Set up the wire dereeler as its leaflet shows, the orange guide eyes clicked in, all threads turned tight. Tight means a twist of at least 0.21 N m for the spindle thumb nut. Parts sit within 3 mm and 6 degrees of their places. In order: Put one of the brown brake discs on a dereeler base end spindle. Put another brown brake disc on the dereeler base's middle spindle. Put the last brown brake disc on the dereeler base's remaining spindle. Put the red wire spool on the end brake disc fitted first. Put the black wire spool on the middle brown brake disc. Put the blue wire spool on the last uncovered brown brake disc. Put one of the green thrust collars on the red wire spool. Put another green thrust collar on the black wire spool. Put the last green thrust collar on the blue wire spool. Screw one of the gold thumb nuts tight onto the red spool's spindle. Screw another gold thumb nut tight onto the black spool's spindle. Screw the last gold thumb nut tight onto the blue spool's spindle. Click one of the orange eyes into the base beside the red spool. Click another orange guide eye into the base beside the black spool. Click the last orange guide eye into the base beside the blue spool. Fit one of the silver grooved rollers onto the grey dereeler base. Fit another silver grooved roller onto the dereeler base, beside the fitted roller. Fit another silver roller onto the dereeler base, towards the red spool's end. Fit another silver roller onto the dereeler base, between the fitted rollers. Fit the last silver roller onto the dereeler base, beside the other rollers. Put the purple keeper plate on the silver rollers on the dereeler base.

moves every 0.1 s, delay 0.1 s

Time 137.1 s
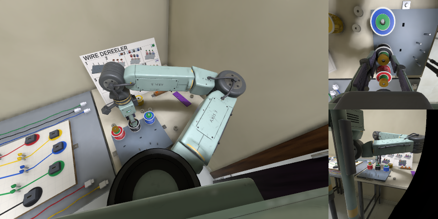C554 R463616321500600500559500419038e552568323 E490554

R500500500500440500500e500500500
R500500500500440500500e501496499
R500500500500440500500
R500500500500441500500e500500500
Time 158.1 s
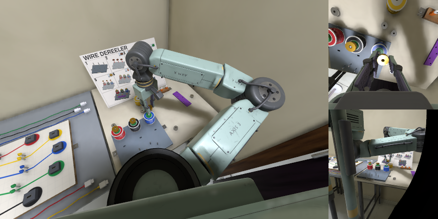C554 R482608333501600501564499577027e568562307 E490554

R498508498
hold
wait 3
R500500500
R500501500
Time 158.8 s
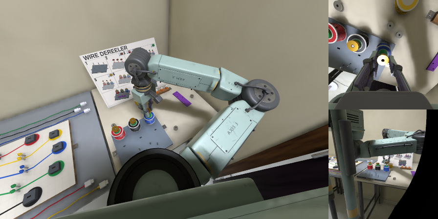C554 R481611332500600500561500579027e567565309 E490554

R500503500
R500504500
R500505500
R500505500
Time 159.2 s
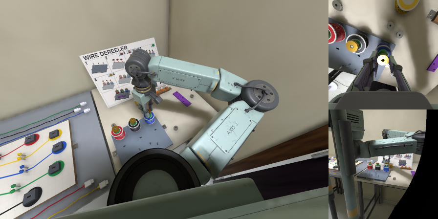C554 R481613332500600500561500579027e567566309 E490554

R500505499
R500505499
R500504500
hold
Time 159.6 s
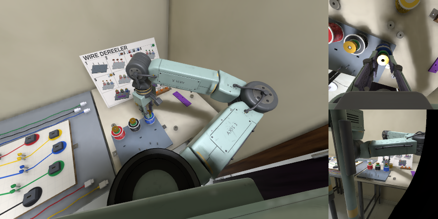C554 R482615332500600500561500579027e568567308 E490554

R500500500
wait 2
R500500500500515500500
R500500500500532500500
R500499500500545500500
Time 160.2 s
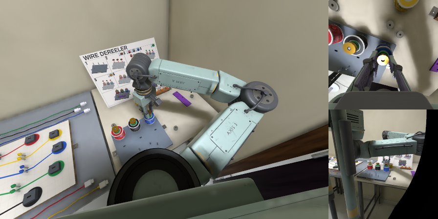C554 R482615332500600500568500574027e568566308 E490554

R500500499500553500500
R500500499500558500500
R499500500500558500500e499476494
R499500500500557500500
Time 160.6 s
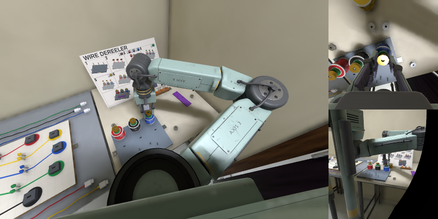C554 R482615332500600500600500507027e568560306 E490554

R499500500500557500500
R499500500500558500500
R499500500500558500500
R499500500500558500500e498491498
